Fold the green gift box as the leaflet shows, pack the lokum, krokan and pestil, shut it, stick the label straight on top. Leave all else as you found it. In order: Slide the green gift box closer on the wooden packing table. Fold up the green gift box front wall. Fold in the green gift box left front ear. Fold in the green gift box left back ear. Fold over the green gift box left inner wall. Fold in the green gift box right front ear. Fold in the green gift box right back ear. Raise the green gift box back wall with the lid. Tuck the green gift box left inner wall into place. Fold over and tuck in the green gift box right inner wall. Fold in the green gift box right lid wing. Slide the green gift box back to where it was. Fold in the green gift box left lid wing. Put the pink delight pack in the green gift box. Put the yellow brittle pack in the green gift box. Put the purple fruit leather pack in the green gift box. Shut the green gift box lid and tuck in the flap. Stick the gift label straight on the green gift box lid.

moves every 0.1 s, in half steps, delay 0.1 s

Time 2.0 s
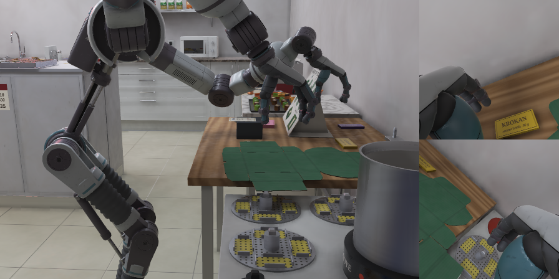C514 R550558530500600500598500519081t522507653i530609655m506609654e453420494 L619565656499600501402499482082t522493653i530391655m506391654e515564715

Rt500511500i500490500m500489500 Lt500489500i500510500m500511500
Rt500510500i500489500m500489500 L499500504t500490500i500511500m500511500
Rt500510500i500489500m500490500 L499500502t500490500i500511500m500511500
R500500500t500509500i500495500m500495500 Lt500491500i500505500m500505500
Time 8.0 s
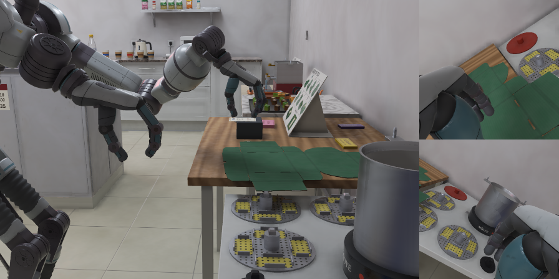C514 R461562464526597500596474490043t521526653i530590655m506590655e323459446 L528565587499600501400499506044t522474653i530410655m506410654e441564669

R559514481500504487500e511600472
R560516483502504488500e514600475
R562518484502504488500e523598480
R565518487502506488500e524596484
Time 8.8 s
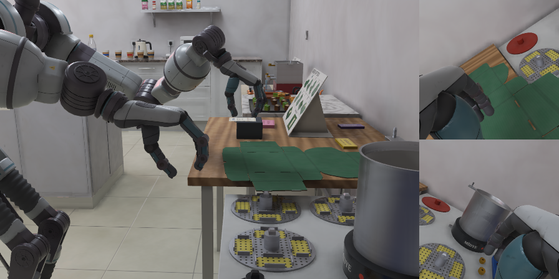C514 R489568459541591500590460483043t521526653i530590655m506590655e334501438 L528564587499600501400499506044t522474653i530410655m506410654e441564669

R573524506503506490500
R574522511501504490500e555588511
R577522516501504492500
R577520522502504492500
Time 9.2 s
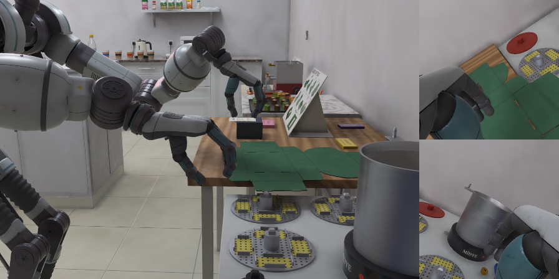C514 R504572460546589500587455480043t521526653i530590655m506590655e345519440 L528565587499600501400499506044t522474653i530410655m506410654e441564669

R575522528504506495500
R576520532502504494500
R576520537502504494500
R577520543502504494500
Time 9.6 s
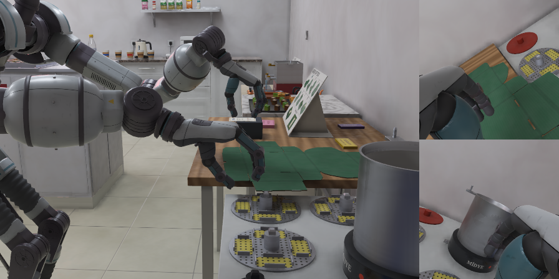C514 R519577467549587501585453476043t521526653i530590655m506590655e358535446 L528565587499600501400499506044t522474653i530410655m506410654e441564669

R575518547503504497500
R574514553503502497500
R572512556
R571510560503502499500
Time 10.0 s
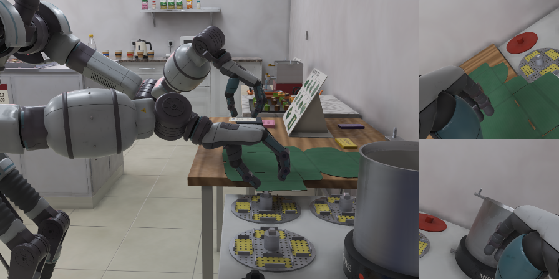C514 R533579475550586503584452474043t521526653i530590655m506590655e369545452 L528565587499600501400499506044t522474653i530410655m506410654e441564669

R570508564
R567506567503500499500
R564504569
R562502570
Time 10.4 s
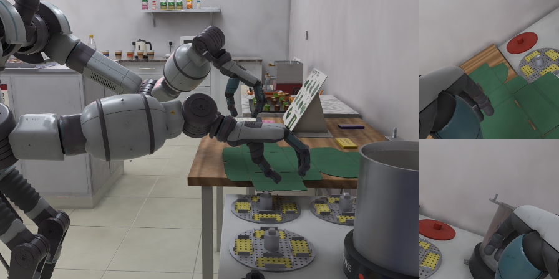C514 R548581490550586504584452473043t521526653i530590655m506590655e387555465 L528565587499600501400499506044t522474653i530410655m506410654e441564669

R557500571500500500500
R554498574502498501500e559526559
R550496573
R549496572
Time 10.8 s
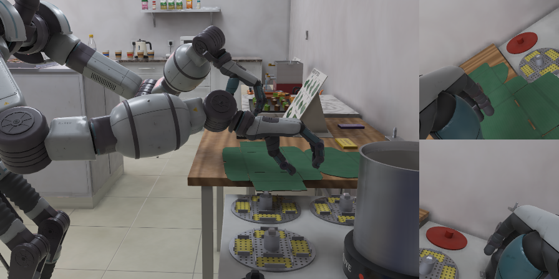C514 R559581505550587506584453473043t521526653i530590655m506590655e399559477 L528565587499600501400499506044t522474653i530410655m506410654e441564669

R545492571500498500500
R541492570
R536492566500498500500
R533494563499498502500e539510550
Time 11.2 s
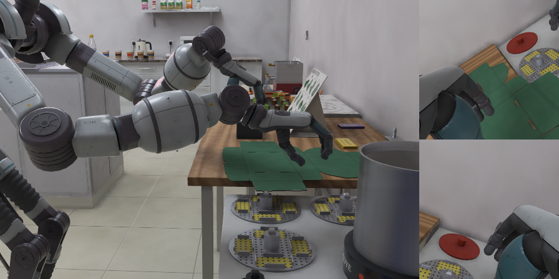C514 R568579519549587507585454474043t521526653i530590655m506590655e409561487 L528565587499600501400499506044t522474653i530410655m506410654e441564669

R530490558499498502500
R527492555
R524490552500498500500
R521492546
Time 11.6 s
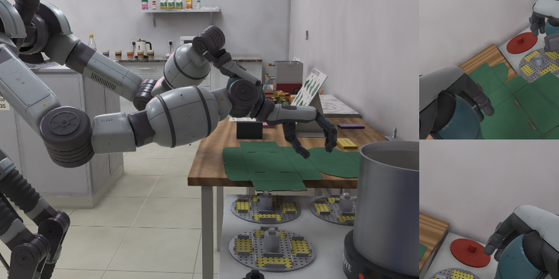C514 R573578529548587507586455475043t521526653i530590655m506590655e415562494 L528565587499600501400499506044t522474653i530410655m506410654e441564669

R516492541500498500500
R514496536
R512494529500498500500
R510494522
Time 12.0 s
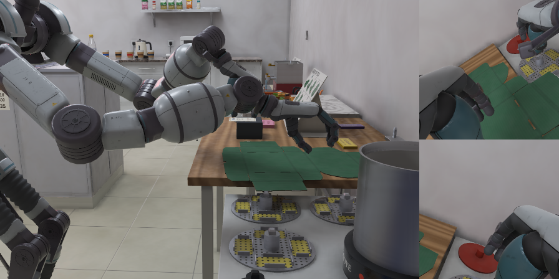C514 R576577537548587508586455476043t521526653i530590655m506590655e420561501 L528565587499600501400499506044t522474653i530410655m506410654e441564669

R505496516500498500500
R503498509
hold
hold
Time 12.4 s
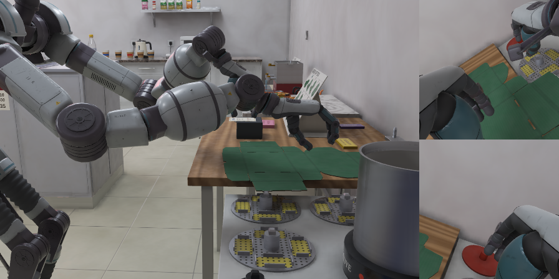C514 R577576540548587508586455477043t521526653i530590655m506590655e421561502 L528565587499600501400499506044t522474653i530410655m506410654e441564669

hold
hold
hold
R500502500
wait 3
L507502517499498497500e502494526
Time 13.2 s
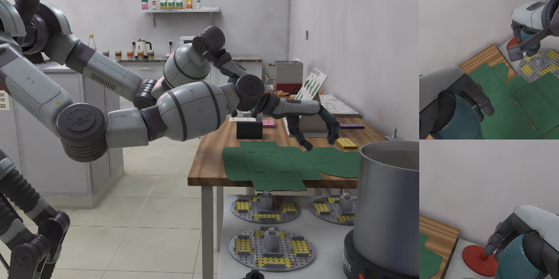C514 R577576540548587508586455477043t521526653i530590655m506590655e421561502 L528565587499600501400499506044t522474653i530410655m506410654e441564669

L518504537498496493500e499496544
R500500500 L534506572496492486500e488506563
L544510594495490482500e477518572
L550510608494488479500e470522581
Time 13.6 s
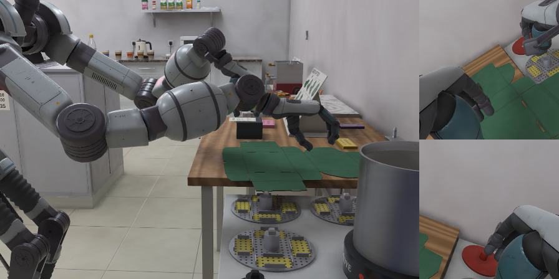C514 R577576540548587508586455477043t521526653i530590655m506590655e421561502 L533565597506600499400506502044t522474653i530410655m506410654e440565681

L549510610492488479500e467522578
L551510611492488479500e466520575
L551512611494488479500e465518571
L551510611494488479500e464516566
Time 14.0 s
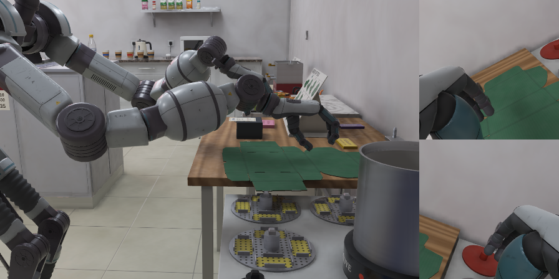C514 R577576540548587508586455477043t521526653i530590655m506590655e421561502 L542567616518598496402518494044t522474653i530410655m506410655e435568692

L550512608492488479500e464516562
L550510608493488477500e465516558
L550514608495488477500e465516552
L555520605494488479500e468512542
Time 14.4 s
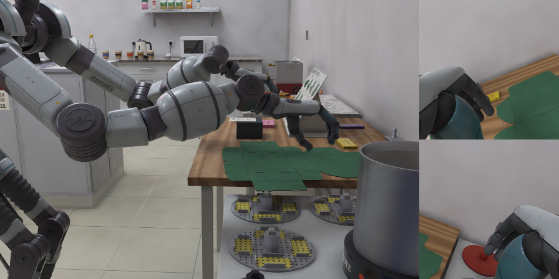C514 R577576540548587508586455477043t521526653i530590655m506590655e421561502 L554569640535594493407533484044t522474653i530410655m506410655e426572707

L558532596494488479500e472512529
L562554574495490484500
L565578552497494489500
L567594526500496494500
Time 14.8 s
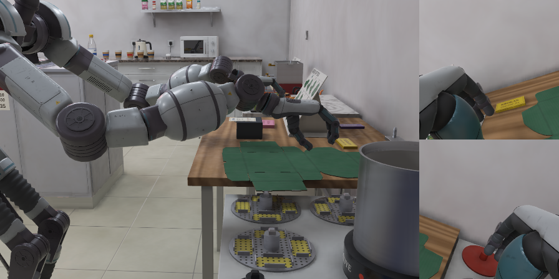C514 R577576540548587508586455477043t521526653i530590655m506590655e421561502 L566577658546589493413543476044t522474653i530410655m506410655e422574710

L563598507
L547582496e513506464
L530556497
L515526499
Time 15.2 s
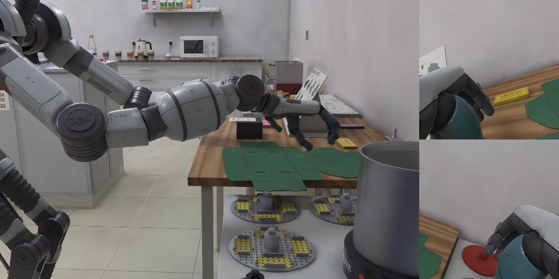C514 R577576540548587508586455477043t521526653i530590655m506590655e421561502 L578594661547588493414544475044t522474653i530410655m506410655e425575703

hold
hold
hold
hold
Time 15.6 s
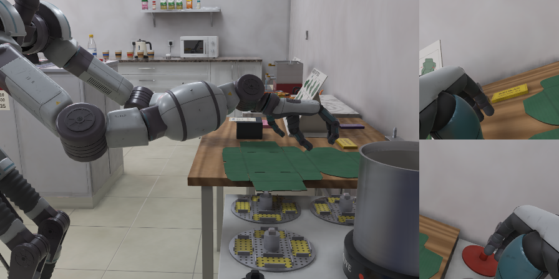C514 R577576540548587508586455477043t521526653i530590655m506590655e421561502 L579596661548588493414545475044t522474653i530410655m506410655e425575703

hold
L501500498
L501500496
hold
hold
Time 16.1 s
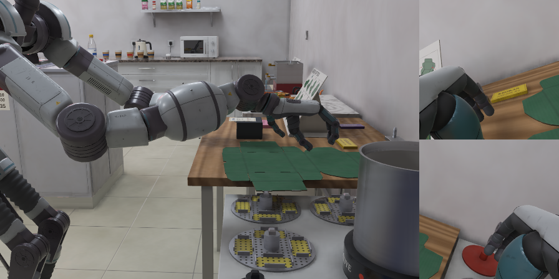C514 R577576540548587508586455477043t521526653i530590655m506590655e421561502 L579596660548588493414545475044t522474653i530410655m506410655e425575702

hold
R502514501 L499512504
R506532502 L499524510
R510564503499500502500 L498536514500502500500
R515582505 L498536514
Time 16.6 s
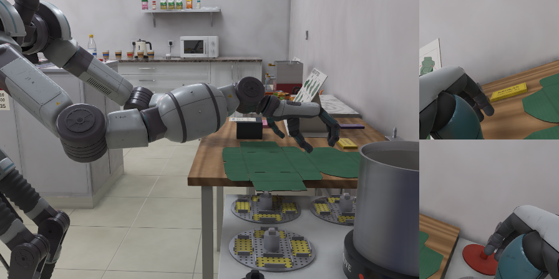C514 R577579540548587508586455477043t521526653i530590655m506590655e421562503 L579598661548588493414545475044t522474653i530410655m506410654e424576702

R515594505 L497532510
R516590503 L497522503
R508572502 L498510499
R502548501
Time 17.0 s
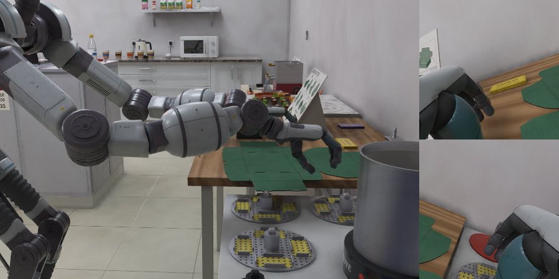C514 R580596541547588508587456477043t521526653i530590655m506590655e421566510 L579604663548588493414545476043t522474653i530410655m506410655e423578703

R499530502 Lt500501501
R500520500 Lt500502501
R501512498
hold
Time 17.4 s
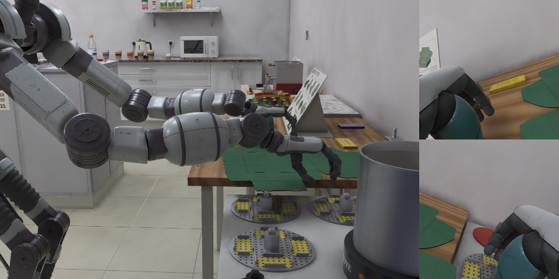C514 R581604541547588508587455477043t521526653i530590655m506590655e421569512 L578604663548588493414545476042t522472653i530410655m506410655e423578703

Lt500503501
R500500500
Lt500504500
R494502500 L496504501
R481502500 L484504499
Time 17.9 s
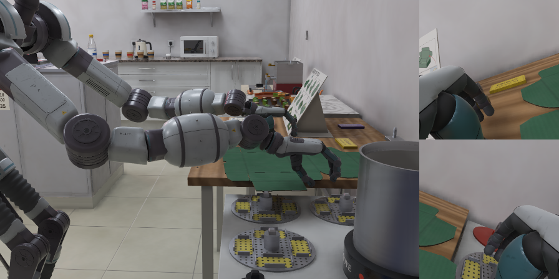C514 R580604541547588508587455477043t521526653i530590655m506590655e420569512 L578604663548588493414545476042t522472653i530410655m506410655e422578703

R460502500500496500500 L466502500t500505500
R441500500500492500500e454516448 L449502501t499506501
R429500500500488500500 L438502503500502500500
R424500501502486501500 L432502502e452520546
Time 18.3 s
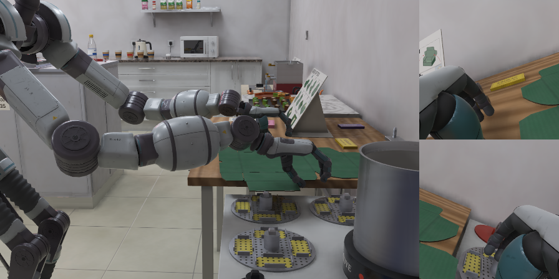C514 R570604541547588510587455481043t522526653i530590655m506590655e412573503 L569604662548587493414545476044t522474653i530410655m506410654e416582707

R423502505502484501500 L428504502t499504500
R423502505501484503500 L428504502500502500500
R423500505499484502500 L428504502499504502500
R424500503500486500500e444492438 L429504500
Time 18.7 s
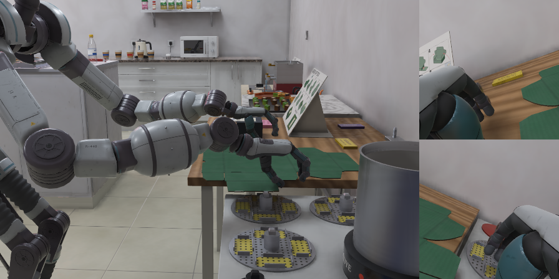C514 R556604542546588514589455489043t522526653i530590655m506590655e403575494 L557604663548587492414546477044t522474653i530410655m506410655e408585714

R423502505502486501500e443488440 L428504502
R424502503502484501500 L429504500500502500500t499504501
R424502503501484503500 L430504503500504500500e449506541
R422502502501484503500 L429504500e451504541
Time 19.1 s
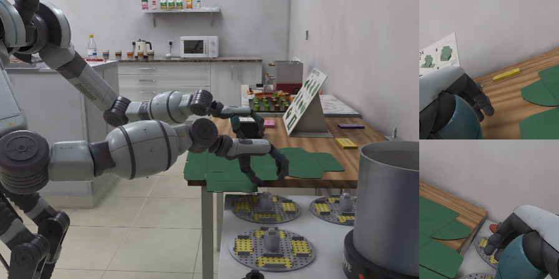C514 R539604542544588519589455498043t522526653i530590655m506590655e389573480 L541604663548587491413545479044t521474653i530410655m506410655e395589723

R424500503501484503500 L428504502
R424502503500484500500 L429504500499502502500
R432500502500486500500 L437504501502504501500t499504500
R445502501502490501500 L449504501
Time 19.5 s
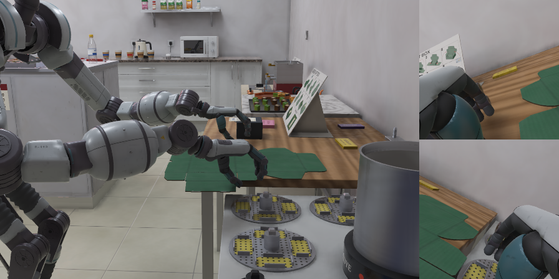C514 R523604543542588523589455507043t522526653i530590655m506590655e378569470 L528604663548587490413545480044t521474654i530410655m506410655e386590729

R466490502501494503500 L468496500t499503500
R487476502501496503500 L489482501499500502500
R499458508497492501500 L489466494500502500500e507486513
R498454525493482502500 L470454482503502499500t500498500e499488516
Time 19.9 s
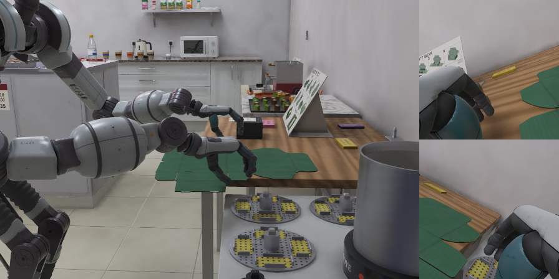C514 R519600544541588525589456511043t522526653i530590655m506590655e376565466 L523601662548587490413545481047t521477653i530410655m506410655e384589732

R492464537488472505500 L441458469506504495500e483498515
R486482544486466506500 L418472459506506494500t501497500e465508510
R482498549486462506500 L408488454506506494500e451516508
R482504551486460506500 L404494453506506494500e450516505
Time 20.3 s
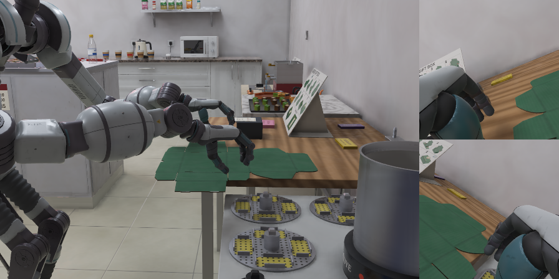C514 R517596551534591524586459531043t522526653i530590655m506590655e382556463 L511595656550586491414549486044t521475654i530410655m506410655e380589734

R481504553484460505500 L404494451509506492500e451518503
R481504555484460505500 L402496452509508492500e449518501
R481504555486460506500 L402494450506508494500e451518497
R482504555486462506500 L402494452506506494500e451516495
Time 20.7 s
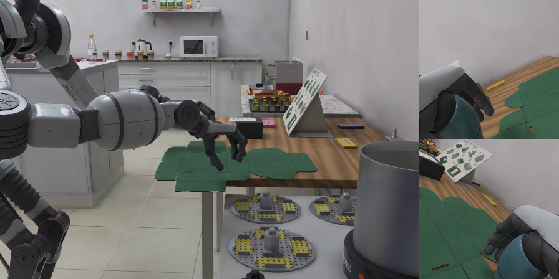C514 R512597562525594521575467557043t522526653i530590655m506590655e390546462 L492593647555584494416554492044t521474654i530410655m506410655e370592734

R483504553486462506500 L404494451508506494500e454516492
R482504555484460505500 L404496453509506492500e453518489
R481506555484460505500 L404496451509508492500e451520489
R481504555484462505500 L404496451506508494500e450520484
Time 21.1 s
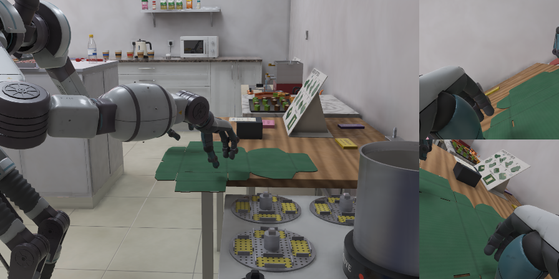C514 R508598572518597516558476578043t522526653i530590655m506590655e399542467 L473592637559581496419559499044t521474654i530410655m506410655e360596733

R481502555484462505500 L417510451506506495500e452522479
R481502555484462505500 L442540450503504497500e455526469
R483504553484462505500 L470558457503502497500e465524470
R482506555483462507500 L491554470
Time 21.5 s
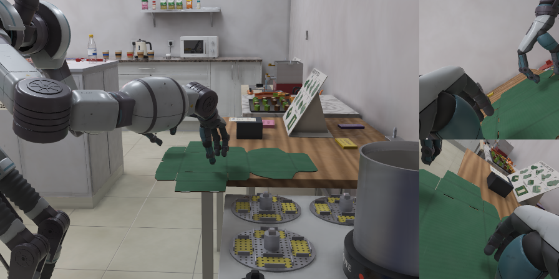C514 R503599584511599508532489594043t522526653i530590655m506590655e411541476 L458598626562579497422562504044t521474654i530410655m506410655e349602727

R485514548486468506500 L499534483
R486534538490476505500e532504537 L502516494
R491546520495484503500
R496540507497492501500
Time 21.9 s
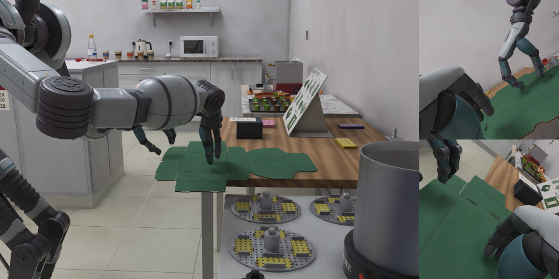C514 R501604592507600502514497599043t522526653i530590655m506590655e418542484 L457602624562578497422562504044t521474654i530410655m506410654e347603725

R497534501
R501528498
R501532498t500500501
hold
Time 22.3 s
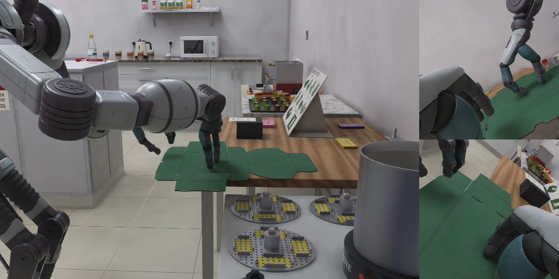C514 R500606592507600501513498599043t521526653i530589654m506590655e419543485 L457602624562578497422562504044t521474654i530410655m506410655e347603725

hold
hold
hold
L506502500
Ri501501500 L509504499
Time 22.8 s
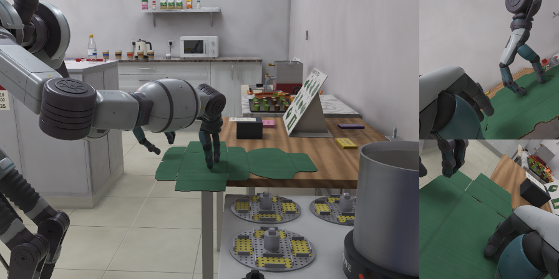C514 R500606592507600500513499599043t521526653i530589654m506590655e419543485 L457602624562578497422562504044t521474654i530410655m506410654e347603725

hold
L506502500
hold
Ri500501501
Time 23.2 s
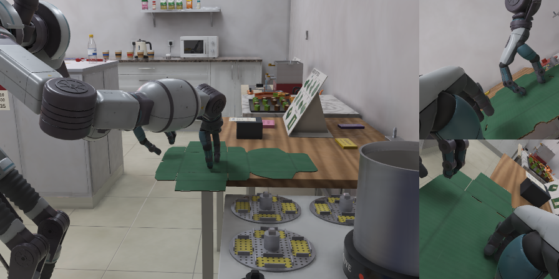C514 R501606592507600500514499599043t522526653i530590654m506590655e419543485 L458602624562578497422562504044t521474654i530410655m506410655e347603725

L504504499
R499538497 L505516497
R499544496 L506532494499498502500
R499546496 L513544493
L520544496e500504494
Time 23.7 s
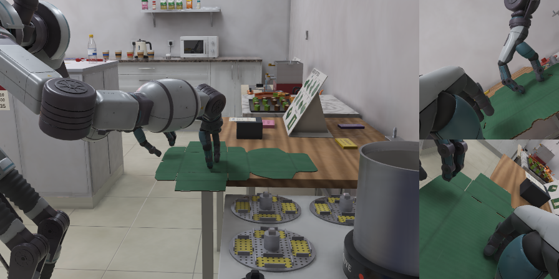C514 R500606592507600501514498599043t521526653i530589655m506590655e419543485 L458606623562579497421562504044t521474654i530410655m506410654e346604723

L532536500e513502498
L538522499e523502495
L534500498
L526484498
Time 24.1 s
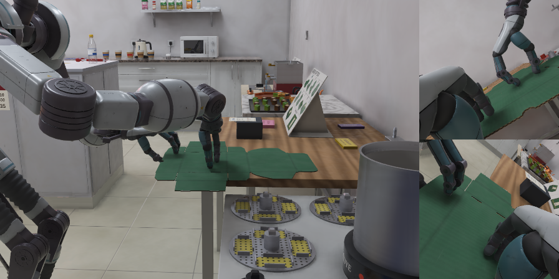C514 R500606592507600501514499599043t521526653i530589655m506590655e419543485 L463611623562579497421562503044t521474654i530410655m506410655e349604723

Ri500502501 L515472499
L513466500
L516460503493494502500
L523456507484488505500e516510476
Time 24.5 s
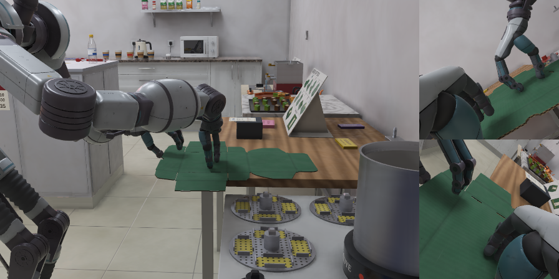C514 R500606592507600501514498599043t521526653i530589655m506590655e419543485 L465605623562579497421562503047t522477654i530410655m506410655e352605721

Rt500501501i500503501 L534452506478484510500t500495499e528514465
L546450508479482514500e545514458
Ri501503500 L557454505481484515500t499493499e557514451
L568462503485488514500t500491499e565508453
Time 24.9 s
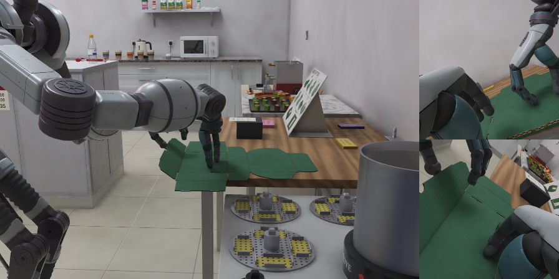C514 R500606592507600501514498599043t521526654i530589655m506590655e419543485 L471596624557582492418556486049t522479654i530410655m506410655e359608714

L576478499494494513500t500490499e571502462
L580490498499498510500t500489499e572494472
L578510498501502509500t501488498e559490487
Rt500499500 L573522496500506506500t501488498e547488498
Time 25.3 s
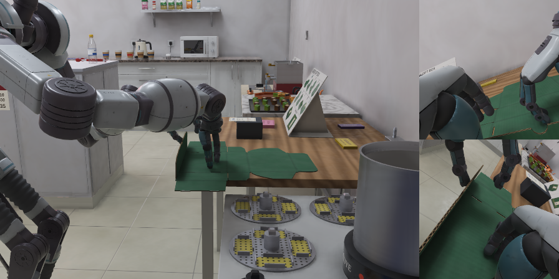C514 R501606592507600500514499599043t522527654i530590654m506590655e419543486 L482592624551585490415549480048t520478654i530410655m506410654e369608708

Ri500502501 L561532494501510504500t502490498
L549538497501510504500t502492499
L539540498502510507500
R499546497 L535544496501510509500t503494500
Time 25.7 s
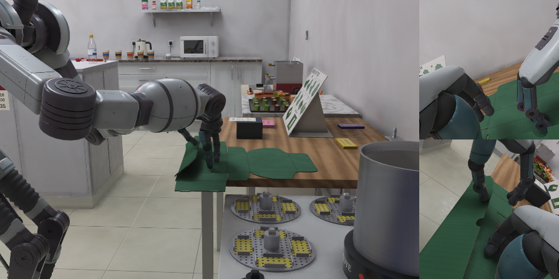C514 R501606592507600500514499599043t521526653i529590654m506590655e419543486 L493595623547587488412545485042t520473652i530410655m506410655e377605709

L533544496503516511500
L528538496504522514500
Ri502502501 L522530497506522514500t505496501
Rt503500500 L514522494507522511500t505497501
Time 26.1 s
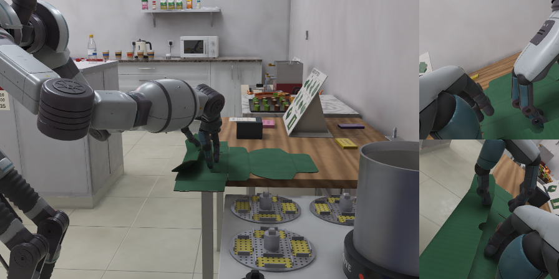C514 R500606592508600501514498599043t519526653i529590655m506590655e419544485 L495596622537592485407537495041t519471652i530410655m506410654e383601713

L507514492506522508500t505498501
L501506492506522506500
Rt503501501 L492500493506522506500t505499501e519470533
Rt503502501i501503501 L486494491507524504500t504500500
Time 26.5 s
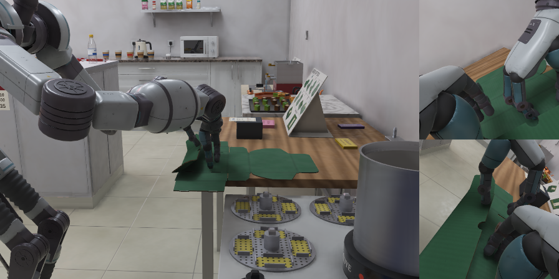C514 R501606592507600501514498599044t521525653i530589655m506590655e419544485 L494596621526595485405528513040t522471653i530410655m506410654e391594719

L483492493507526504500t502501500
L482492492507526504500t500502500
L481492494507528504500
Ri500503501 L479494493505528504500t499501500
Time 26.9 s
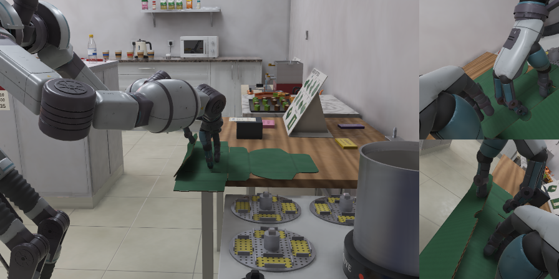C514 R501606592507600501514498599044t521525653i531590655m506590655e419543485 L489593620521597486408525530042t524472654i530410655m506410654e394588725

L478492495506528502500t498501500
Rt503502501 L479494493504528501500
L483492495504526499500t498500499
Ri500503500 L487490496503526499500t498500499
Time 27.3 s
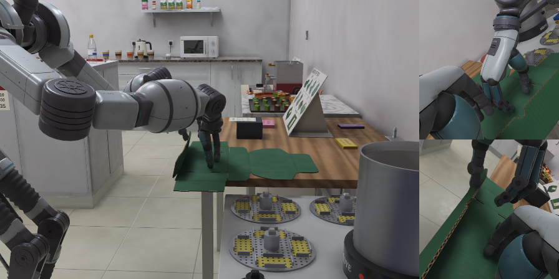C514 R501606592507600501513498599044t521526653i530590655m506590655e419543485 L484590619518597486415523548044t523474654i530410655m506410655e396582731

L487490496503524499500
L488490498502524501500
L482494511502528501500t499499500
L477498526499534497500
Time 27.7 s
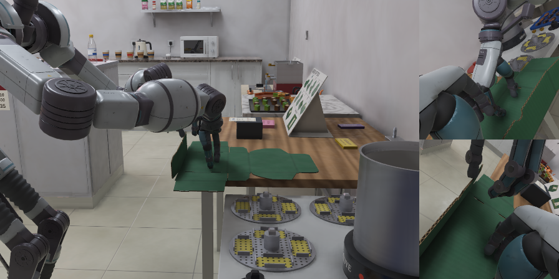C514 R501606592507600500513499599043t521526654i530591654m506590655e419543486 L481587618517597485424523561044t522474653i530410655m506410655e397578735

Rt504501500i499502501 L471502539497538497500
L467502544496538499500
L469502545494540498500
Ri500502501 L470506543492540498500t501501500
